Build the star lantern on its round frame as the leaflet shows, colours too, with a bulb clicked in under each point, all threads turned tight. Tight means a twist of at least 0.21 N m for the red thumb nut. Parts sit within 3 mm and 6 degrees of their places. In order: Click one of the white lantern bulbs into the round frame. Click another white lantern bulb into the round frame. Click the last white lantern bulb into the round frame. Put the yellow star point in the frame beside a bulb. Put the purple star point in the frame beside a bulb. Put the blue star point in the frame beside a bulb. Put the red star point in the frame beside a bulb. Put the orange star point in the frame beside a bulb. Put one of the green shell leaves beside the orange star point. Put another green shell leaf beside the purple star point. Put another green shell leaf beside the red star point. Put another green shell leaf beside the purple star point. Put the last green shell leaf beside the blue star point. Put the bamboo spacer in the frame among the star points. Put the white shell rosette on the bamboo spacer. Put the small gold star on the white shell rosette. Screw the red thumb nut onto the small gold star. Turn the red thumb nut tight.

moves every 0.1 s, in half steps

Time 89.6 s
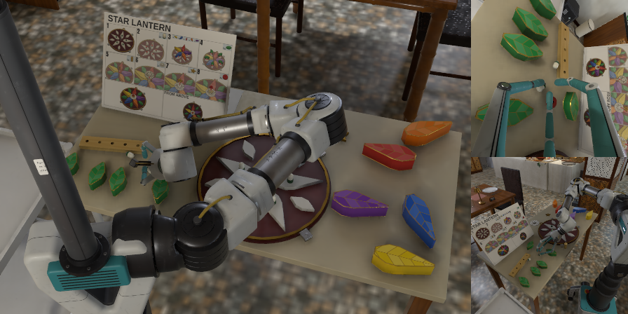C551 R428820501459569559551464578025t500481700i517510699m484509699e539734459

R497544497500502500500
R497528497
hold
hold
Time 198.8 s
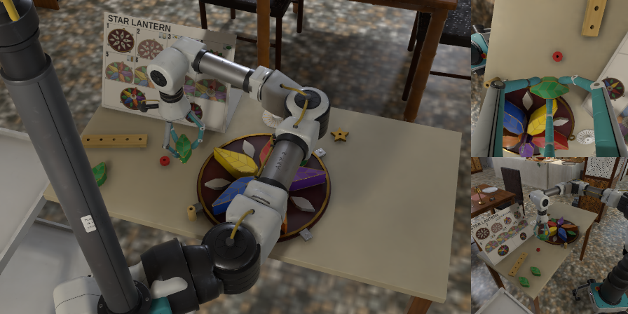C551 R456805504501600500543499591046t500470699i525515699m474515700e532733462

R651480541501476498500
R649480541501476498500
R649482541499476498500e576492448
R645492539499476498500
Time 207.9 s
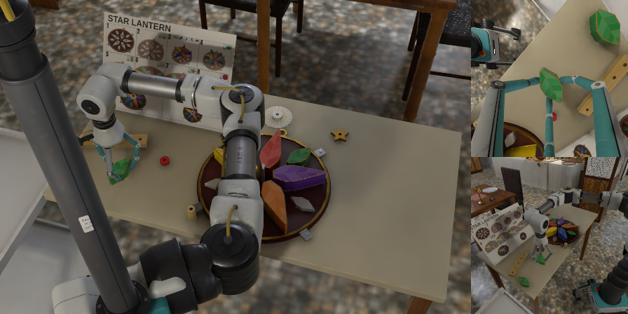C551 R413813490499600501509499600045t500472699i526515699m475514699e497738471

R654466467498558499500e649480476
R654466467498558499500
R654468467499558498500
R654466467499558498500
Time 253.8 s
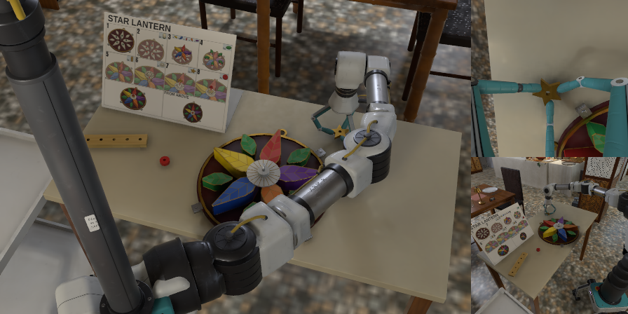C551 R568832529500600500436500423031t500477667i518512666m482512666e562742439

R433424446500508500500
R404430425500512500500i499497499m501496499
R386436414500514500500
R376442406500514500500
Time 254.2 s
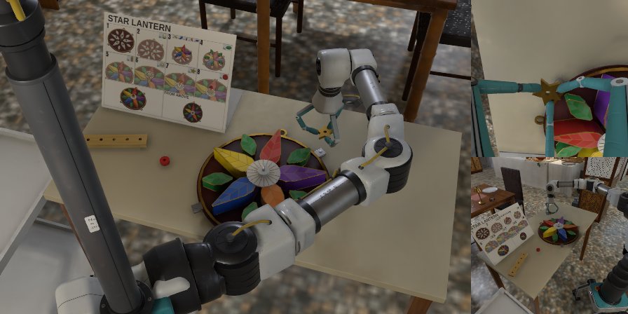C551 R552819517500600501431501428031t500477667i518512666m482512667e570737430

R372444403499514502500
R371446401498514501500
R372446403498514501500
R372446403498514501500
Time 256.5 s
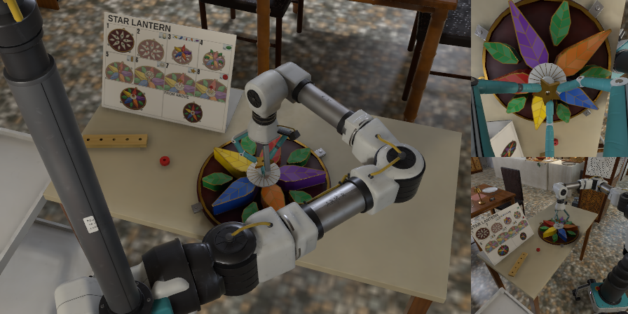C551 R509809485497600499420497440031t500477667i519511667m481511667e574736423

R499512498
R499510498
R499506498
R499502498
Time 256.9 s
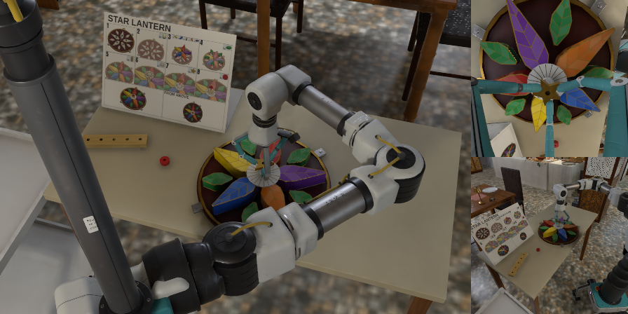C551 R509811485497600499420497440031t500477667i519511667m481511667e574736423

hold
hold
hold
R499504498
R499512498
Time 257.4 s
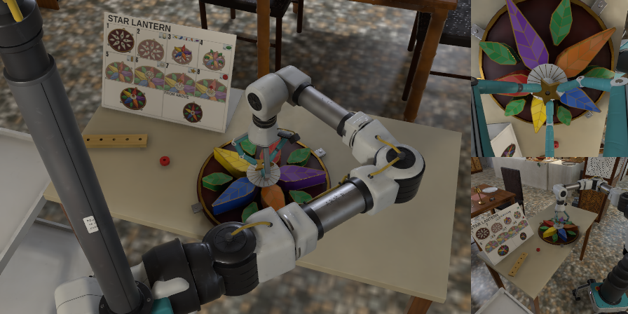C551 R509812485497600499420497440031t500477667i519511667m481511667e574736423

R499520498
R499522498
R499518498
R499514498
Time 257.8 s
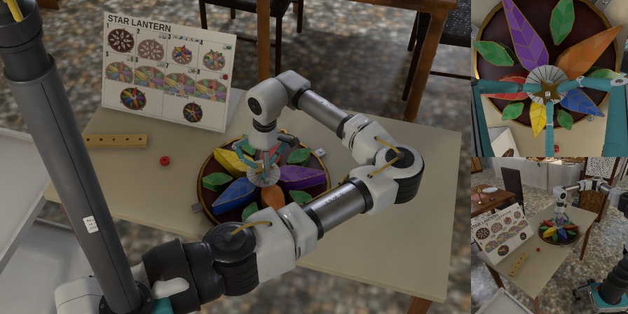C551 R509816485497600499420497440031t500477667i519511667m481511667e574737423

hold
hold
R499498498
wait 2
Rt500502499i500498499m500498499
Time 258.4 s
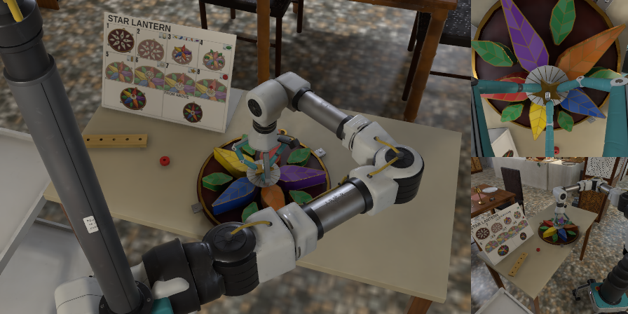C551 R509817485497600499420497440031t500477667i519511667m481511667e574737423

Rt500499500i499500500m501500500
Ri501501500m499501500
Rt500499500i502501500m498501500
Rt500498500i503501500m497501500
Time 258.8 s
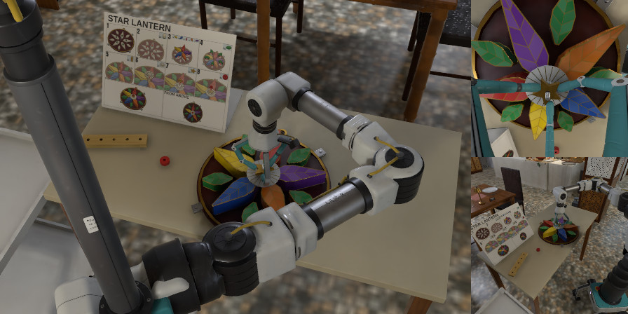C551 R509817485497600499420497440034t500476667i519512667m481512667e574737423

Rt500497500i503501500m497501500
Rt500497500i503502500m497502500
Rm497501500
Ri502501500
Ri501500500
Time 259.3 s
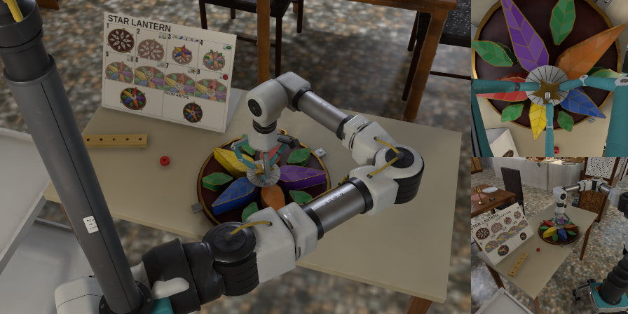C551 R509817485497600499420497440043t500472667i524514667m476514668e574737423

R499480498
R499450498
R483428501500490500500t500501500i499499500m501499500
R460420509501472498500t500506497i493496497m507496497
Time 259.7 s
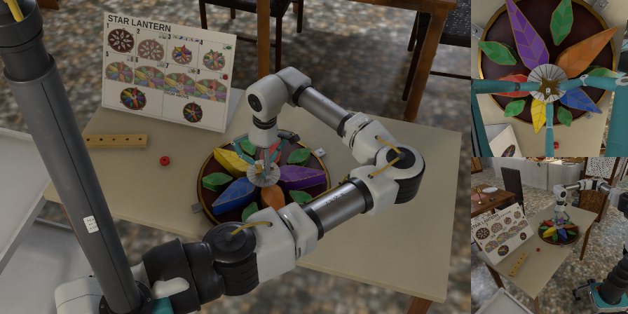C551 R509813485497600499420497440043t500472667i524514667m476514668e574736423

R423446521502444499500t500502500i498499500m502499500
R390488534502416499500t500505498i495497498m505497498
R365526541502398499500t500499502i502501502m498501502
R351548543502388499500e403526609
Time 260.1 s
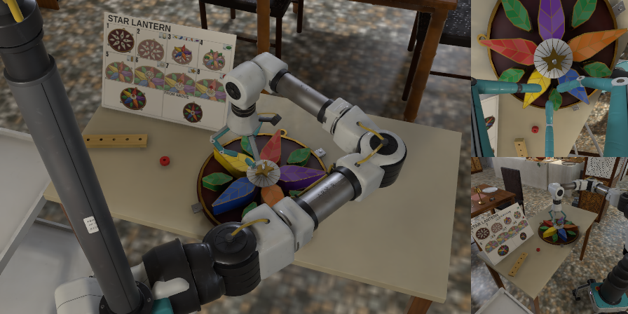C551 R493807490497600499451498413032t500477666i519511666m481511666e565738436

R347554544504386499500e391524605
R347554544504384499500e385524597
R347554544504384499500e377524590
R348554546504384499500
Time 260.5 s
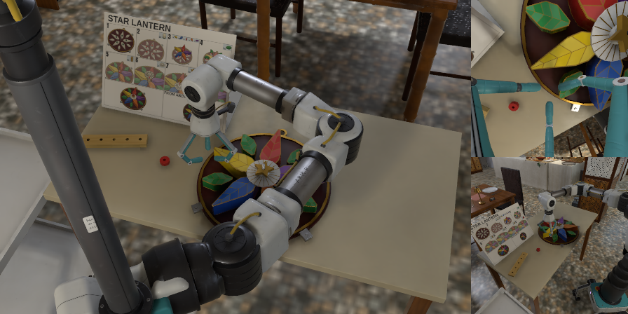C551 R468816498499600499514499401037t500475668i521512668m478512668e546742454

R351554543502388499500
R358550543502392499500
R377544534502406501500
R406532526502428501500
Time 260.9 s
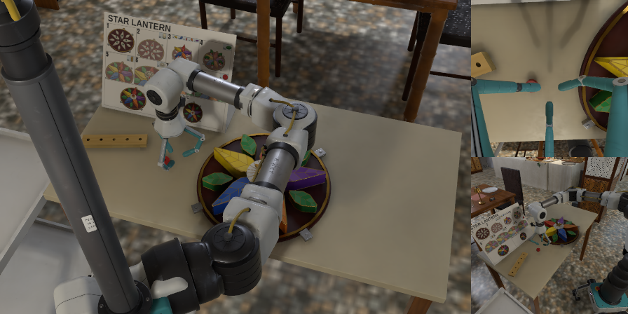C551 R445825506501600499569499427037t500475668i522512668m478512668e523746465

R441518516504454501500
R470508508504476501500
hold
hold
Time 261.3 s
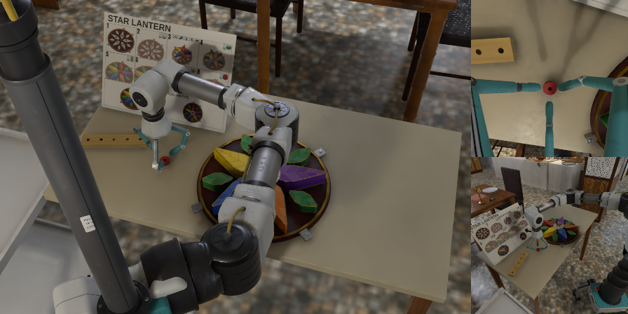C551 R438828508500600500582500443037t500475668i522512668m478512668e516747467

hold
hold
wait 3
R499512496
R499526496
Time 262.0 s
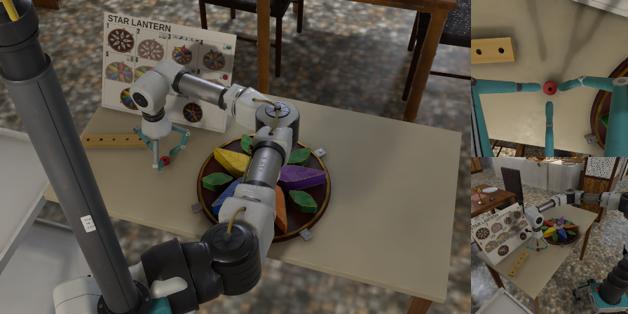C551 R437828508500600500582500443037t500475668i522512668m478512668e516748467

R499534496
R499530498
R498516499500500500500
R501506498
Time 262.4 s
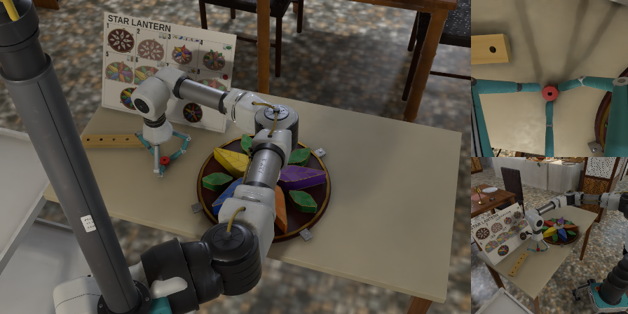C551 R437833508500600500582500443037t500475668i522512668m478512668e516750467

hold
Rt500503500i497498500m503499500
R499498498t500505500i495497500m505497500
Rt500505500
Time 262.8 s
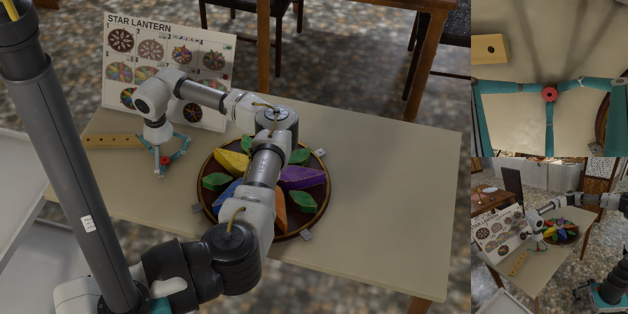C551 R438834508500600500582500443031t500478668i519511668m481511668e516750467

Rt500505500i495497500m505497500
Rt500505500i495497500m505497500
Rt500502498i498499498m502499498
Rt500504497i495497496m505497496
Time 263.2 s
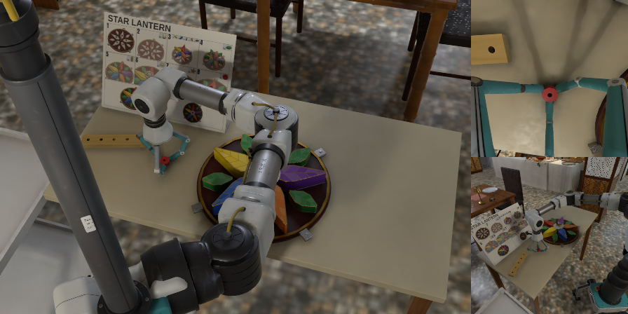C551 R438834508500600500582500443025t500481668i516510669m484509669e516750467

Rt500505496i494497495m506497495
Ri494497497m506497497
Rt500504498
hold
hold
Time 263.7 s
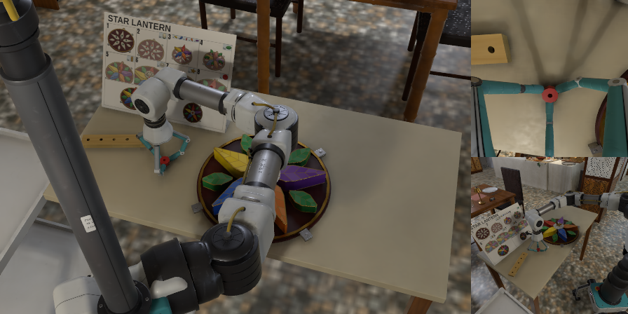C551 R438834508500600500582500443024t500482667i516510667m484509667e516750467

R508472494500492500500
R524450489500478500500
R561434479500448500500
R598438467500418500500
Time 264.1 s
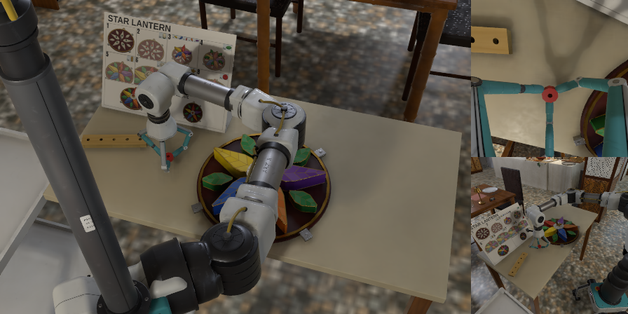C551 R443827506500600500591500458024t500482667i516510667m484509667e520747466

R625442458500396500500
R637446454498386499500
R639446454498382499500
R639448454498382499500
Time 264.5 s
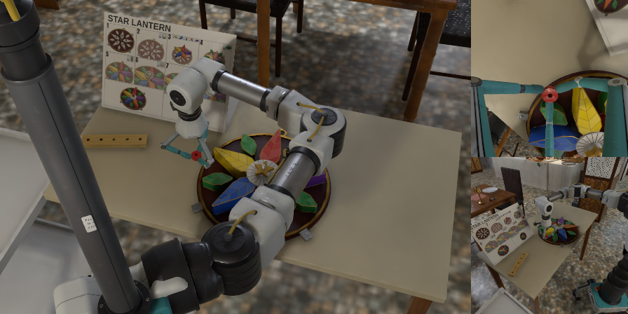C551 R465818499500600500598500520024t500482667i516510667m484509667e541743457

R639448454498382499500
R639446454498382499500
R637446454498380499500
R637446454498380499500
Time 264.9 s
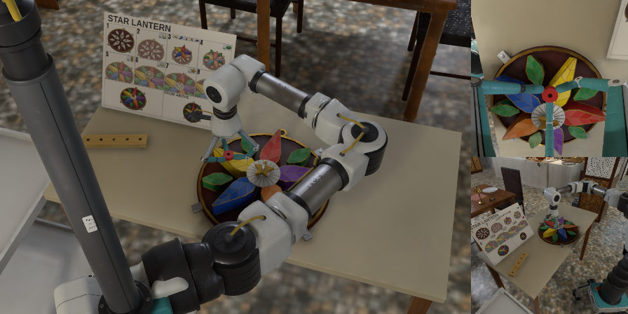C551 R489810492499600500564500577024t500482667i516510667m484509667e559739442

R632450456500386500500
R621456459500396500500
R589480468500424500500
R553502478498452499500
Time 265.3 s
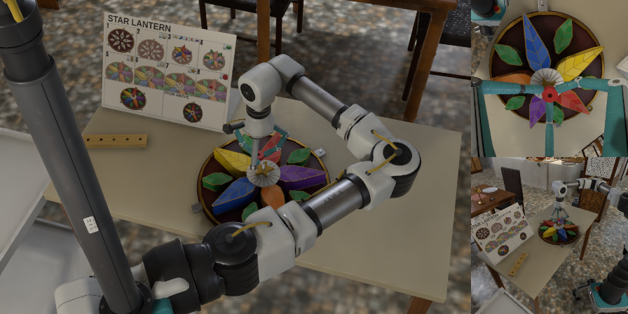C551 R506804486499600500518500598024t500482667i516510667m484509667e572736426

R522512490498476499500
hold
hold
hold
hold
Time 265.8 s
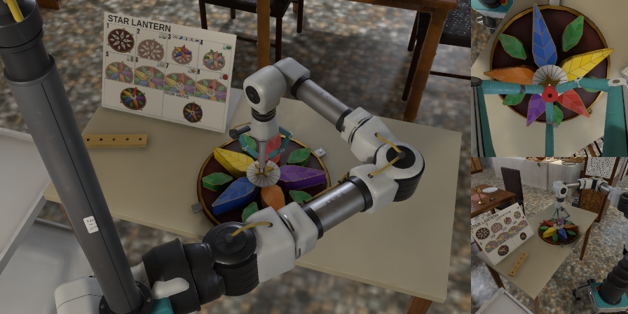C551 R509806485499600499508501600024t500482667i516510667m484509667e574736424

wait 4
R498498499
hold
hold
hold
R499508498
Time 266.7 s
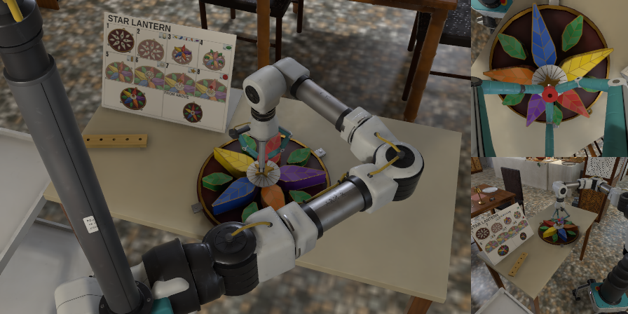C551 R509806485499600499508501600024t500482667i516510667m484509667e573736424

R501518496502500501500
R501522496
R501518496
R499514498
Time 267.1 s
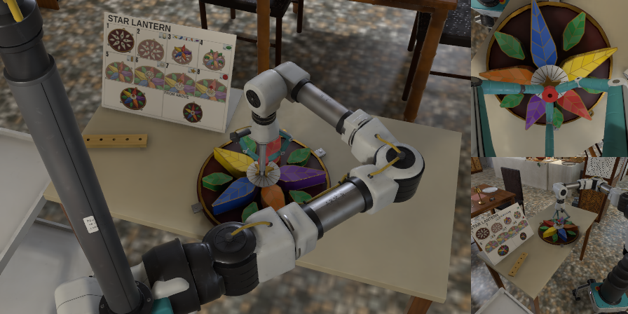C551 R509809485499600500508500600024t500482667i516510667m484509667e574736423

R499512498
hold
R499502498
hold
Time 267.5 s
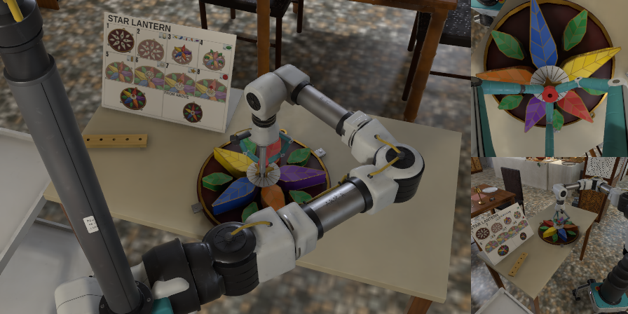C551 R509811485499600500508500600024t500482667i516510667m484509667e574736423

hold
R496504499501550498500
R496510499501598498500
R496510499501638498500
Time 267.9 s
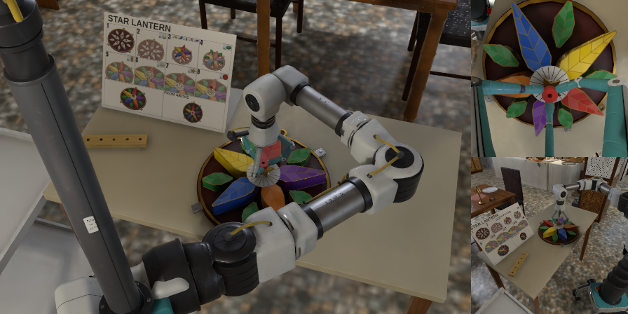C551 R509813485500600500538500592024t500482667i516509667m484509667e574737424

R496506499501650498500e501496502
R498500499500656500500
R498498499500656500500
R498498499500656500500t500503499i494498497
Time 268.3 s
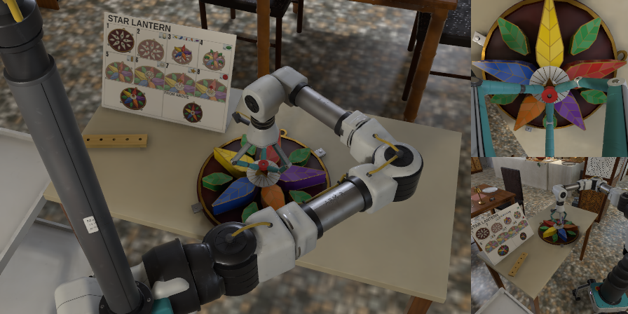C551 R509813486500600500595500530024t500482667i516509667m484510667e573736424

R498498499500656500500
R498498499500656500500
R498498499500656500500
R499498498500656500500
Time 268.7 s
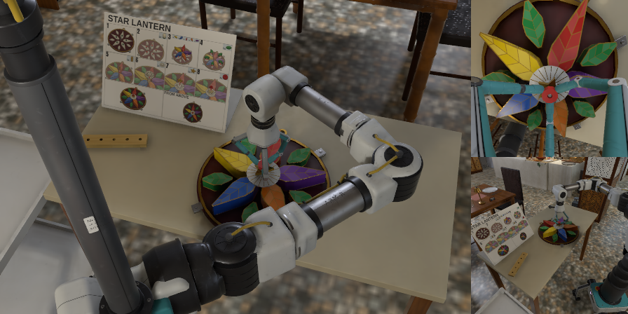C551 R509813486500600500589500455024t500482667i516509667m484510667e573737424

R498498499500656500500
R499498498500656500500
R499498498501656498500
R499498498501656498500e502494501
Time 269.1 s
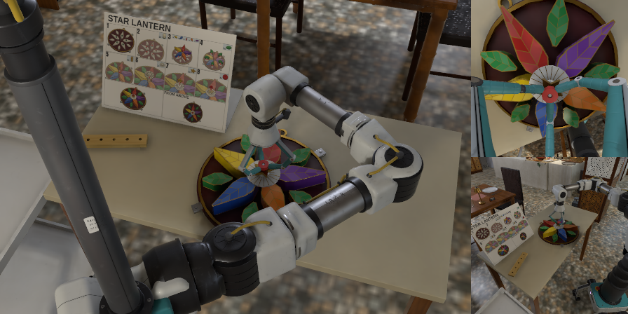C551 R510813486500600500511500401024t500482667i517509667m484510667e573737424

R498498499501656498500t500502499i493499497m506495496
R498498499500656500500
R499498498500656500500
R499498498500656500500
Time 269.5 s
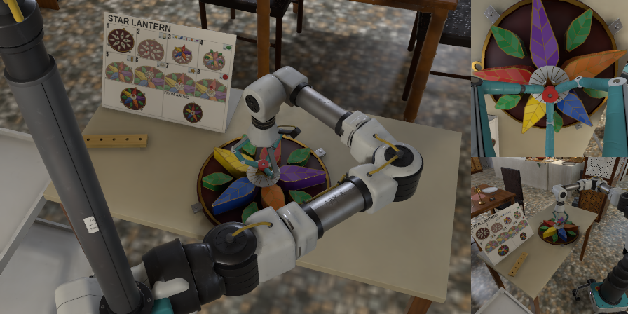C551 R510813486500600500438500421024t500482667i517509667m484510667e573736424

R499498498500656500500
R499498498500658500500
R499498498500658500500i494500498m504497498
R499498498500656500500t500501500i498500500m502499500
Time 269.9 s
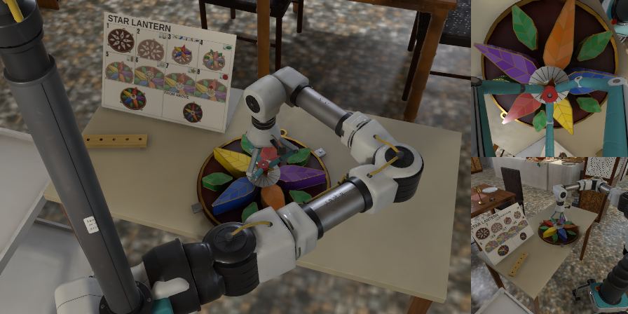C551 R510814485500600500400500510024t500482667i517509667m484510667e574737424

R499498498501648498500t500499500i501500500m500501500
R498498499501606498500i501501500m499501500
R498498499500560500500t500498500i501502500m498500500
R499498498t500497500i502502500m497500500
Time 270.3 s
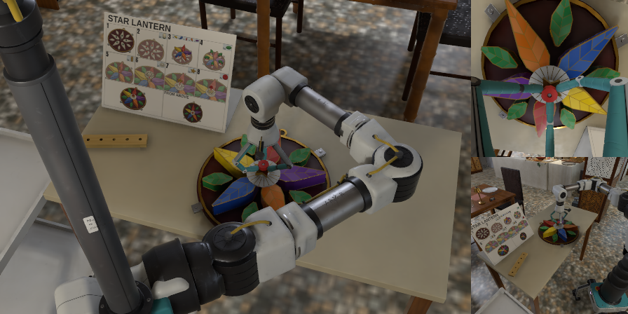C551 R510814486500600500421500562029t500480667i518510667m483511667e573737424

Rm498501500
hold
Rt500499500m499500500
R499496498500472500500
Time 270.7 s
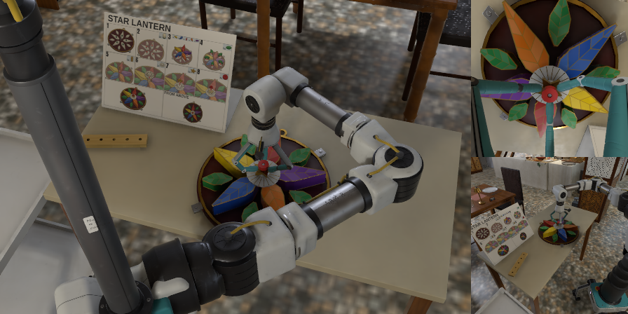C551 R510814485500600500422500563033t500477667i520511667m481512667e574737424

R496492499500426500500i500501500
R496490499500380500500
R496490499500354500500e501492502
R499494498501346498500
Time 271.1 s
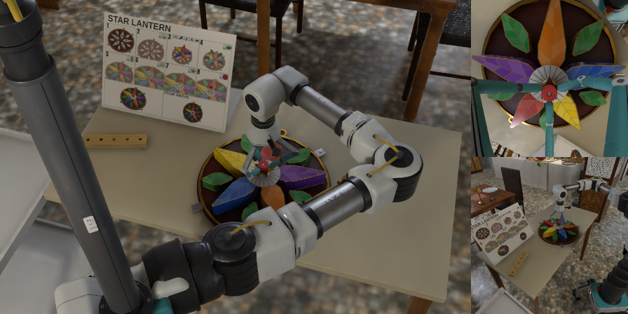C551 R509813486500600500400500503033t500477667i520512667m480511667e573737424

R499494498500344500500
R499496498500344500500
R499498498500342500500
R499498498500342500500
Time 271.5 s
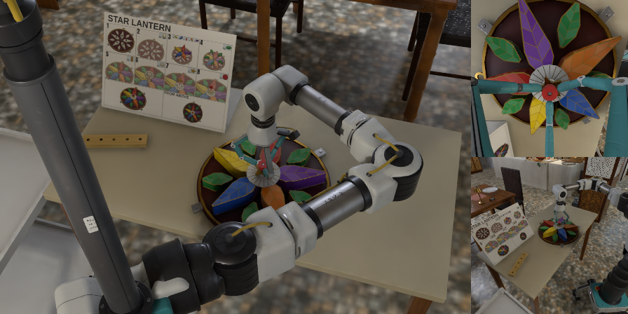C551 R509813486500600500434500425033t500477667i520512667m480511667e573736424

R499498498500342500500
R499496498500342500500
R499496498500342500500
R499498498500342500500
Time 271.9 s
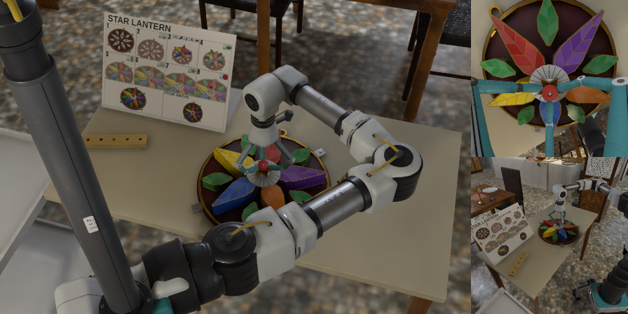C551 R509813486500600500518499402033t500477667i520512667m480511667e573737424

R499498498500342500500
R499498498500342500500
R499498498500342500500
R499496498500342500500e505492497
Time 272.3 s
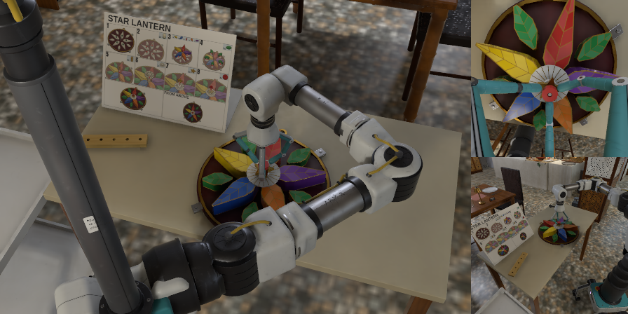C551 R509813486500600500588499453033t500477667i520512667m480511667e573737424

R499496498500342500500
R499496498500344500500
R499498498500344500500
R499498498500342500500
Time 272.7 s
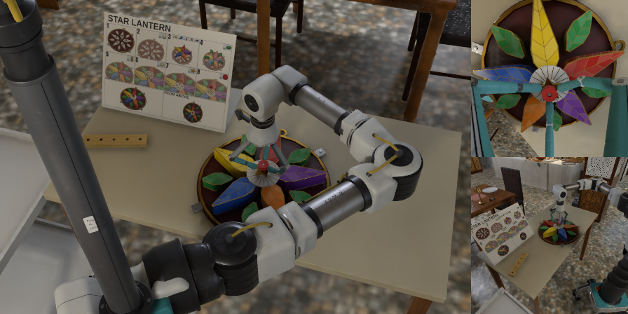C551 R509813486501600500596499528033t500477667i520512667m480511667e573736424

R499496498500342500500
R499496498500342500500
R499498498498342499500
R499498498498342499500t500504500i496498500m504498500
